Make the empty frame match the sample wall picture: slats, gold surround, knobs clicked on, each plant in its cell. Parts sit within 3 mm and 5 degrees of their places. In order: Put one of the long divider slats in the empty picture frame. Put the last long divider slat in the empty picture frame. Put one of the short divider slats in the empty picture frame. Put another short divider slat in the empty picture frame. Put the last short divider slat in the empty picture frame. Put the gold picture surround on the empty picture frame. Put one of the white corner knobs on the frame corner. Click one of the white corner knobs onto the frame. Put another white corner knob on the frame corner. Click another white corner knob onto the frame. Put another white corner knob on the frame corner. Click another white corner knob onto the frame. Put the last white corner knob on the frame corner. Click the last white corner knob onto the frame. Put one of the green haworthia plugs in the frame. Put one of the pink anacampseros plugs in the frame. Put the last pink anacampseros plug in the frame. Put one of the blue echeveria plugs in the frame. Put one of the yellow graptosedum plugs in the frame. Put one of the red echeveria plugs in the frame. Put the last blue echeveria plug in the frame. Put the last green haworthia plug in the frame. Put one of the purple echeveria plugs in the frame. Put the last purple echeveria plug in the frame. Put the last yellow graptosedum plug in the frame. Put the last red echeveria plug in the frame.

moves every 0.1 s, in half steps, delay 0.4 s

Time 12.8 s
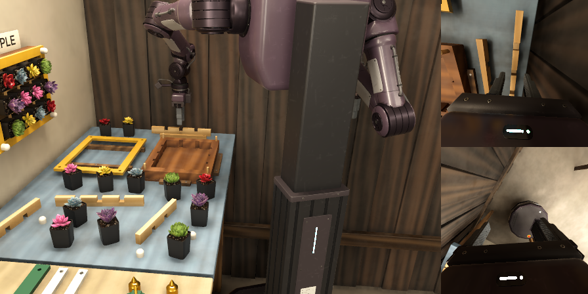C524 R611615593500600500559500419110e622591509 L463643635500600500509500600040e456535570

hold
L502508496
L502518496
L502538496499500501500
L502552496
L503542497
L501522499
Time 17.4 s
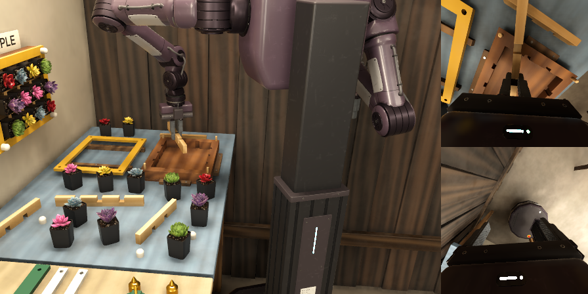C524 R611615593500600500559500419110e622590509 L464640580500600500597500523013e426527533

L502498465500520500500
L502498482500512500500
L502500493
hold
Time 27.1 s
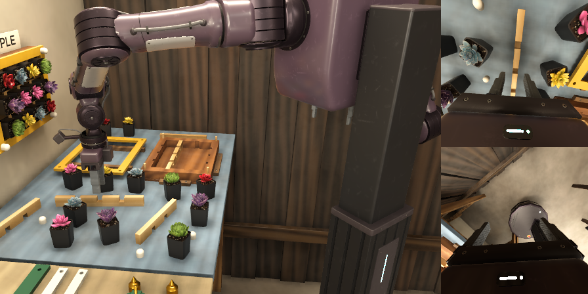C524 R598615574500600500584500445110e638591499 L419643494500600500496500600040e448531440

L501506501
L501518501
L501536501
L499550501
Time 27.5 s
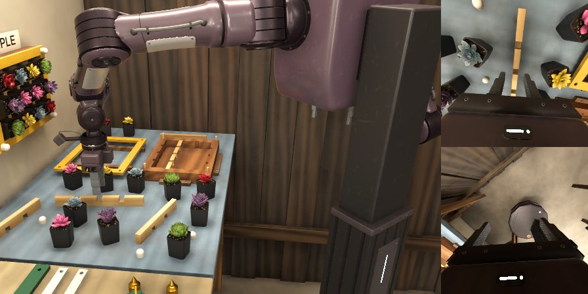C524 R598615573500600500584500445110e638591499 L419643494500600500496500600040e448531440

L500542503
L503524500
L503508497
hold
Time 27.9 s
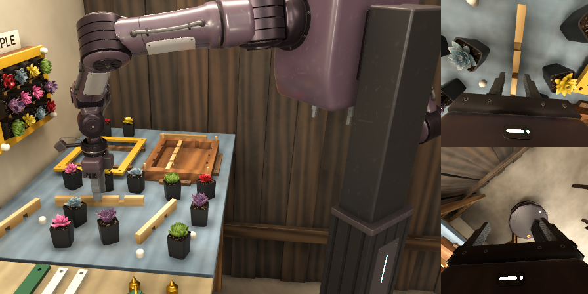C524 R598615574500600501584500445110e638591499 L419651494500600500496500600040e448534444

L503498500
L503498500500500500460
hold
hold
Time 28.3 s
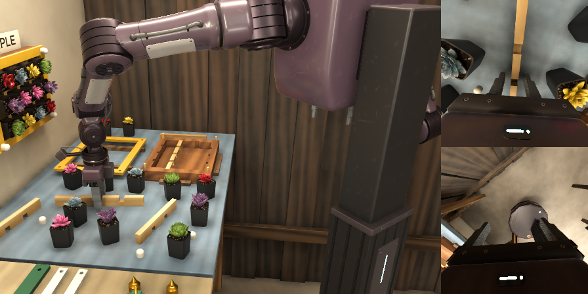C524 R598615574500600501584500445110e638591499 L419654494500600500496500600040e448536445

hold
hold
hold
hold
hold
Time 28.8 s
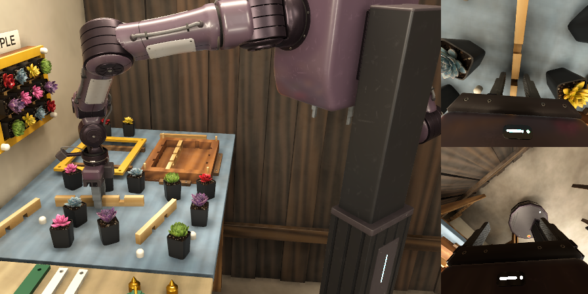C524 R598615574500600500584500445110e638591499 L419654494500600500496500600023e448536445

L501484501
L503466503
L511440509
L518418516500498500500
L526418527500490500500e497470491
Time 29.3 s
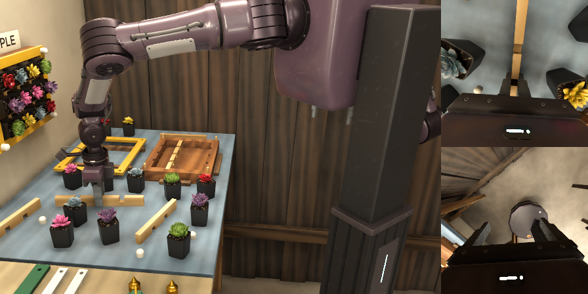C524 R598615574500600500584500445110e638591499 L419654494500600500496500600013e448536445

L535434536500480500500
L539456543500472500500
L541472546500466500500
L546484550499464499500
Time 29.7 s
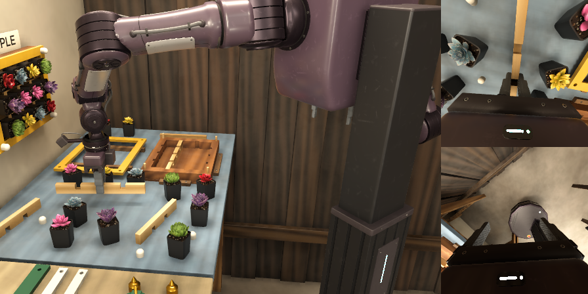C524 R598615573500600501584500445110e638591499 L422638498500600500493500600013e448530440

L550492555499464499500
L554498559500464500500
L557500562500462500500
L558500563500462500500
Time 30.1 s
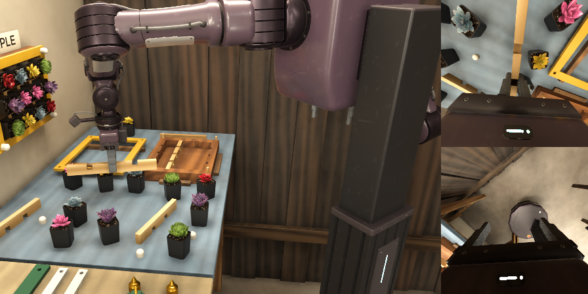C524 R598615574500600500584500445110e638591499 L430631507500600500472500596013e447529445

L557500562500464500500e503510561
L557500562500464500500e506510564
L555500563501462501500e509512564
L557500562501462501500
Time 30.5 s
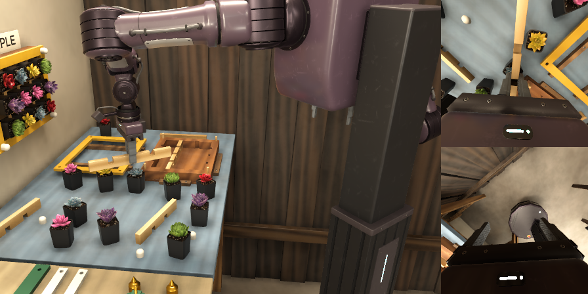C524 R598615574500600500584500445110e638591499 L441631521500600500446500584013e447532456

L557500562500462500500
L555500561500464500500
L555500561500464500500
L553502558500462500500
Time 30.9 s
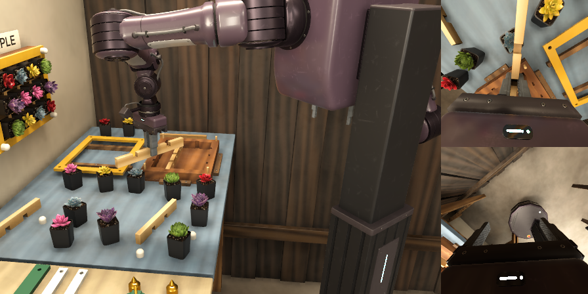C524 R598616574500600500584500445110e638590499 L455632537500600500422500563013e448535469

L550504555500462500500
L546508550501464499500
L541512546501466501500
L537522542501472501500
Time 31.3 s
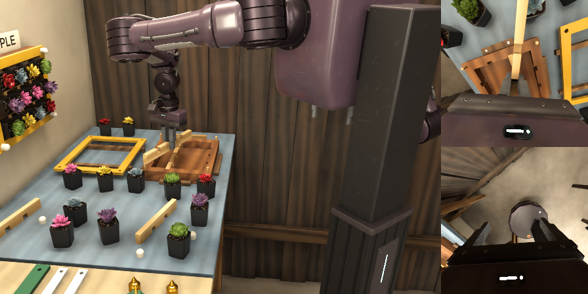C524 R598616574500600500584500445110e638590499 L467632550500600500407500538013e453539483

L536534538500480500500
L525534526e530516535
L512524513e518506522
L504512504503500500500
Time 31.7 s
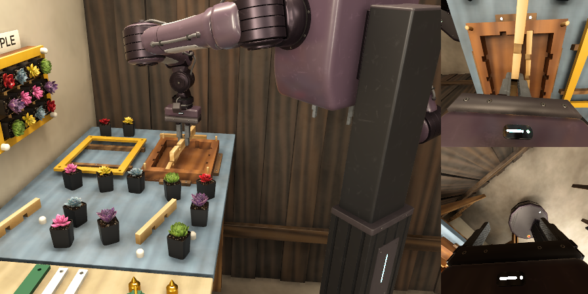C524 R598616574500600500584500445110e638590499 L475635560500600500401500515013e460543494

hold
hold
hold
hold
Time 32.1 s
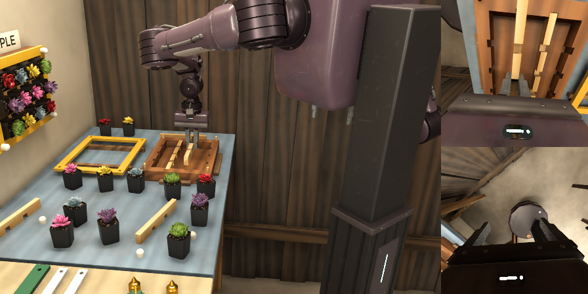C524 R599616574500600500584500445110e638591499 L480642566500600500400500509013e465546499

hold
hold
L500498497
hold
hold
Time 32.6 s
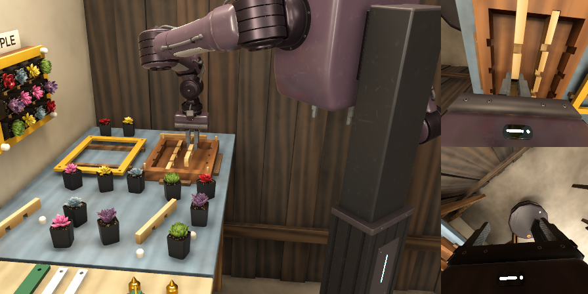C524 R598616574500600500584500445110e638591499 L480642565500600500400500509013e464546498

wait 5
L500502497
L500506497
L500514497
L500518497
L500520497
L500524497
L500530497497500500500
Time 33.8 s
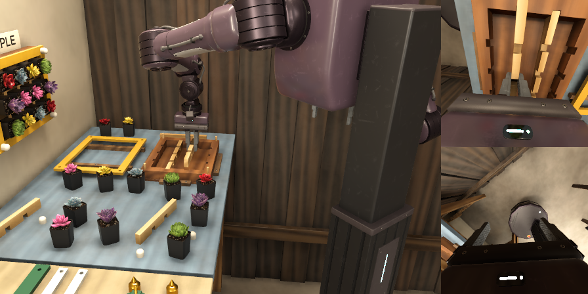C524 R598616574500600500584500445110e638591499 L479644565500600500400500509013e465547499

L500532497
L500522500
L501510499
hold
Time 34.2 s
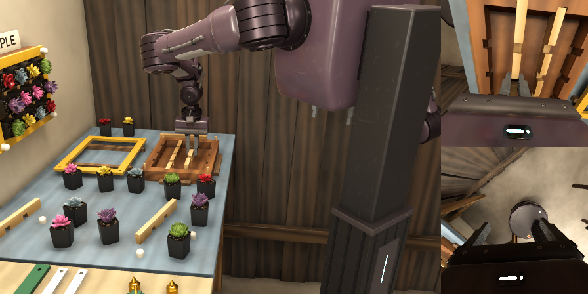C524 R598615573500600501584500445110e638591499 L479649565500600500400500509013e467549499

hold
hold
L499502499503500500513
hold
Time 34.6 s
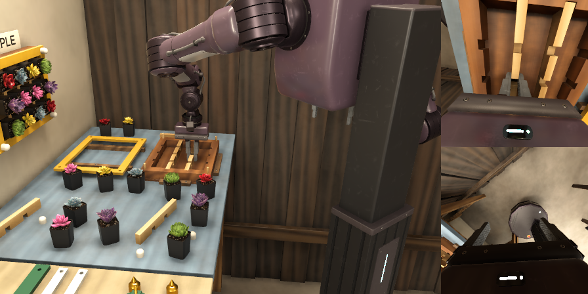C524 R599616574500600500584500445110e638591499 L480652565500600498400500509013e469550501

hold
hold
hold
L501498499
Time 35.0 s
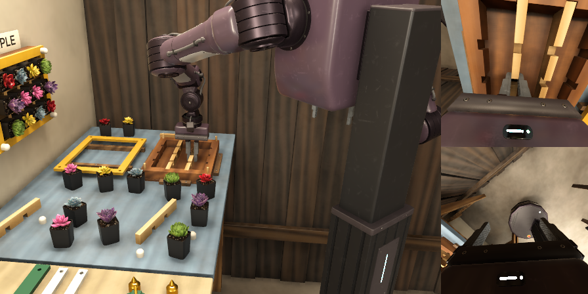C524 R599616574500600500584500445110e638591499 L479652565500600498400500509020e469551501

hold
L501488499
L502474496
L497452486
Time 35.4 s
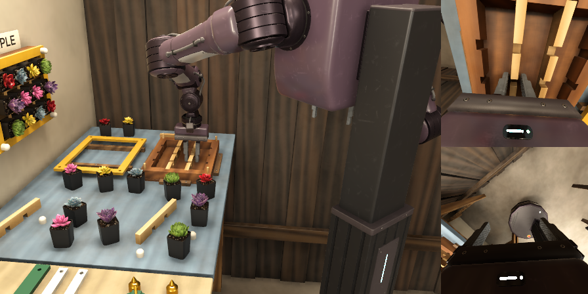C524 R598616574500600500584500445110e638591499 L479653565500600499400500509026e468551500

L494438470501502499514
L488444445501504499500
L485460418500506500500e451476431
L484470405500508500500e454476423
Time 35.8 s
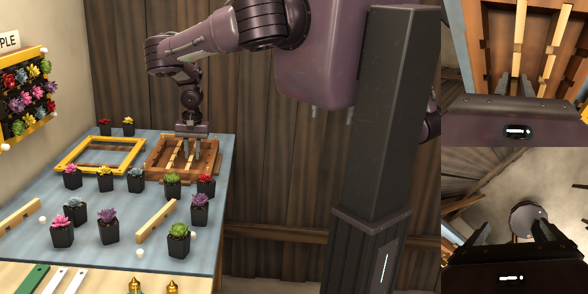C524 R599616574500600500584500445110e638591499 L479645564500600500400500509026e466548498

L482478401500508500500
L481482399499508499500
L482480398499510499500
L482480398500510500500
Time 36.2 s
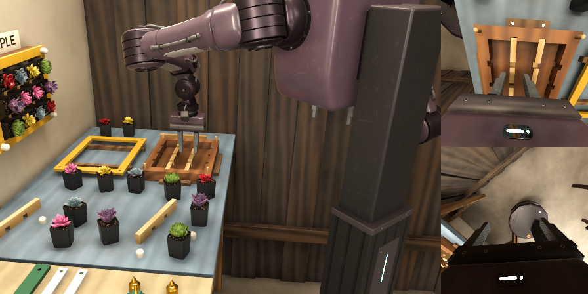C524 R598615574500600500584500445110e638590499 L476637546500600500401500514040e454543483

L482480401499508501500
L482480401497508500500
L482480401499508499500
L482480401500508500500
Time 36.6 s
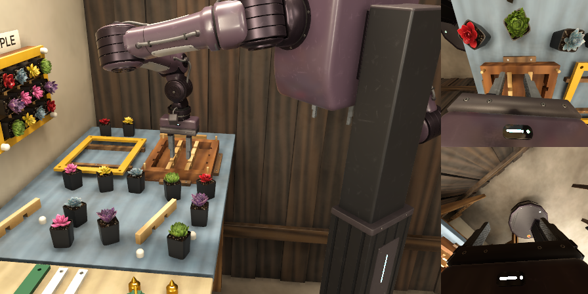C524 R598616574500600500584500445110e638590499 L472633526500600501402500520040e448539461

L482480401500508500500
L484480399500508500500
L484480399500510500500
L482480401500510500500
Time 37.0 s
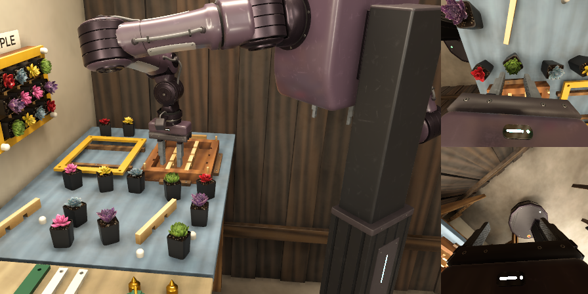C524 R598615574500600500584500445110e638590499 L467629504500600500404500526040e449533438

L482480403500508500500
L484480408499508501500e561468416
L486482416497506500500e562474429
L490486440500504500500
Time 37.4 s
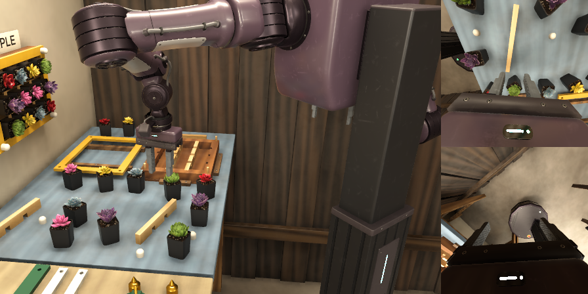C524 R598615573500600500584500445110e638590499 L463624482500600501406500533040e458525414

L495492466
L500498486
hold
L503498500
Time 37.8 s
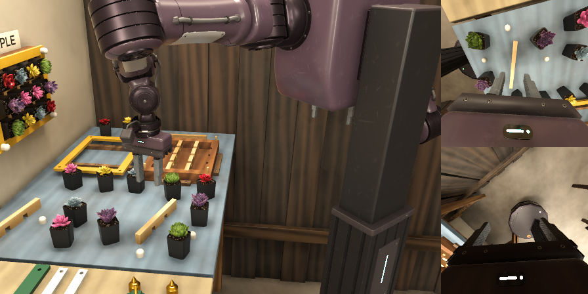C524 R598615573500600501584500445110e638590499 L459621463500600500407500538040e471519399

hold
L503498500
hold
hold
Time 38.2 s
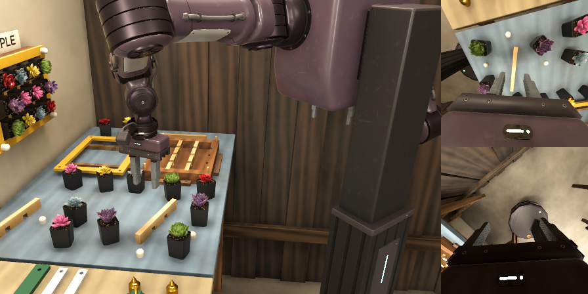C524 R598615574500600500584500445110e638591500 L459621462500600500407500538040e472518398

hold
hold
L504498502
hold
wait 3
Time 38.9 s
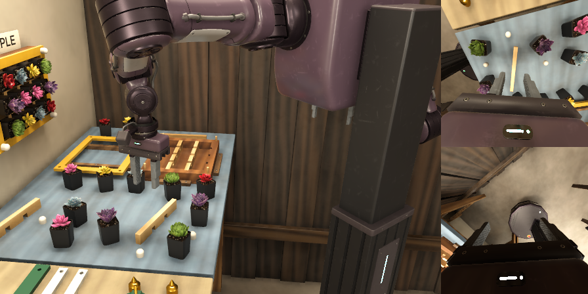C524 R598615574500600500584500445110e638591499 L459621462500600500407500538040e472518398

L504508504
L508520514500502500500
L514542529
L518564539
L516578534
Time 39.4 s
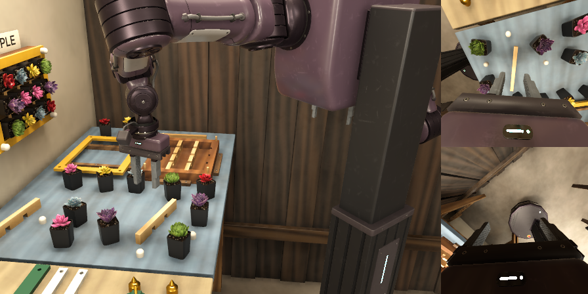C524 R598615573500600501584500445110e638590499 L459621463500600500407500538040e471518398

L514578526
L511556514
L506530506
L503512500
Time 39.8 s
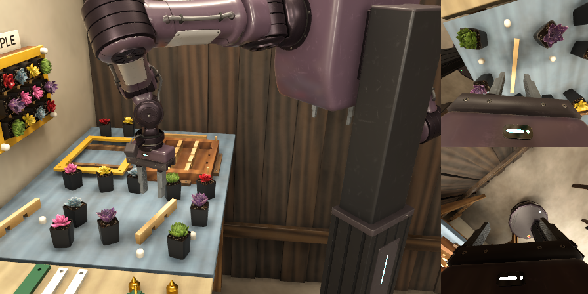C524 R598615574500600500584500445110e638591500 L462635470500600500408500539040e461523409

hold
hold
hold
L501504501
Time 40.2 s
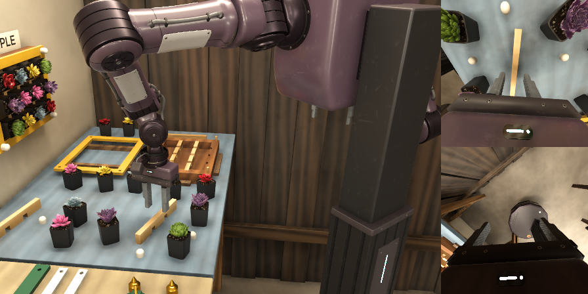C524 R598615573500600501584500445110e638590499 L463644472500600500408500539040e458527414

L503514500
L504532499
L504544499
L501536499
L500522500
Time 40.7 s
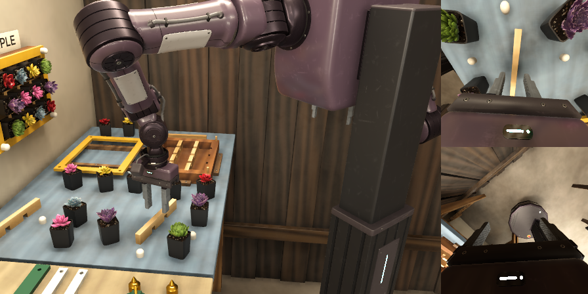C524 R598615574500600500584500445110e638590499 L463645472500600500408500539040e457527415

hold
L504500499
L504498499500500500460
hold
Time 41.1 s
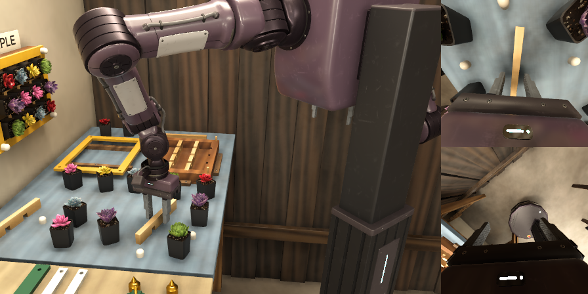C524 R598615574500600500584500445110e638590499 L463653472500600500408500539040e455531419

hold
hold
hold
hold
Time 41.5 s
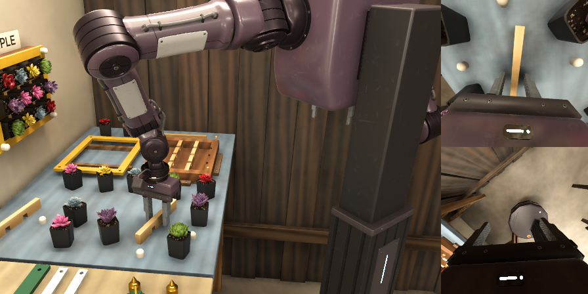C524 R598615573500600501584500445110e638590499 L463654472500600500408500539038e455531419

hold
hold
L501484501
L501466501
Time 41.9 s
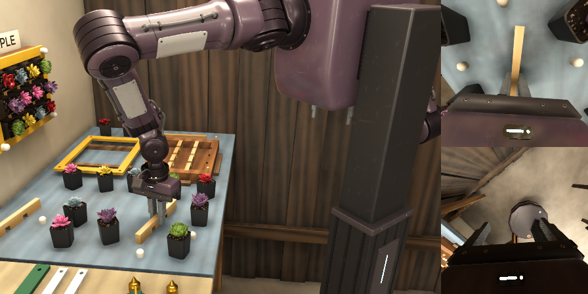C524 R598615574500600500584500445110e638590499 L463654472500600500408500539013e455531419

L503436503
L504410510
L505408526499504501500
L505420540499510501500
L506442550499520499500
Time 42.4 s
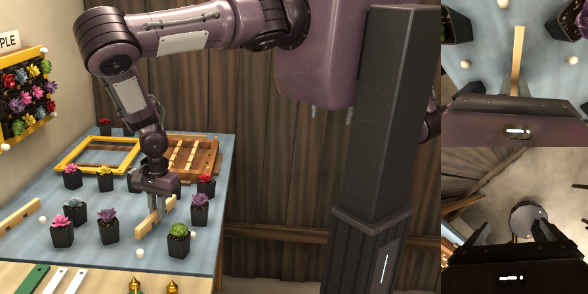C524 R598615574500600500584500445110e638590499 L463646473500600500408500539013e457528416

L507466554499530499500
L507484560500536500500
L509494564500536500500
L510500571500536500500e469514577
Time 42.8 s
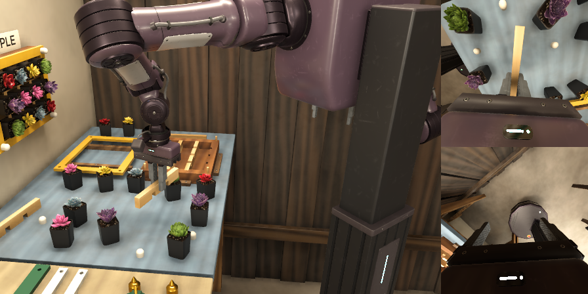C524 R598615573500600501584500445110e638590499 L464629480500600500411500546013e457526415

L510506577501538501500e473516581
L510508579501538501500e478516584
L511510578500536500500
L510510579500536500500
